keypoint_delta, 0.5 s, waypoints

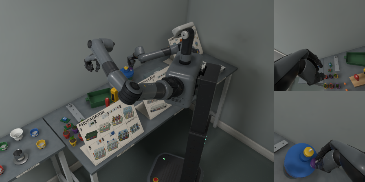R -64 1207 1804, -1 100 1, -55 -1 84, 2, tips 16 36 125, 24 58 125, 6 53 124, -13 40 67. L -269 847 1234, -1 100 0, 92 1 -38, 16, tips 17 -31 123, 25 -63 125, 6 -63 124, -13 -41 67. Base. Camera 1366, -1 64 77, 100 1 0

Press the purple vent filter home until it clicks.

R500509501499500502504500495t501511497i500495499m500500499r500501494 L499500501496500502505501498t500500500i500500500m500501500r500500500
